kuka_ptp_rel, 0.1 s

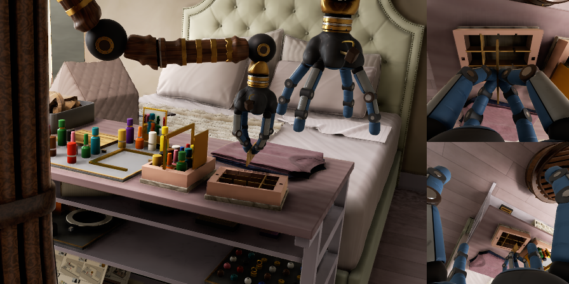R joints 102 71 -107 127 65 -89 -62, 414 -502 326, 0 0 -100, 0 100 0, 195, tips 0 -110 179, 109 0 179, 0 109 179, -109 0 179. L joints -27 32 -21 66 11 -96 25, 609 -187 150, 0 1 -100, -94 35 1, 3, tips 0 11 177, 11 -1 177, 1 -11 177, -10 1 177. Torso joints 616. Base. Camera -594 -1002 553, 76 60 -26, 63 -77 6

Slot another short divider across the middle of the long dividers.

L: PTP_REL {A1 -0.22, A2 0.05, A3 0.03, A4 -1.79, A5 -0.01, A6 1.71, A7 -0.13}
L: GRIP(0.0)
L: SET_index({index_x 0.0, index_y 1.0, index_z -0.1})
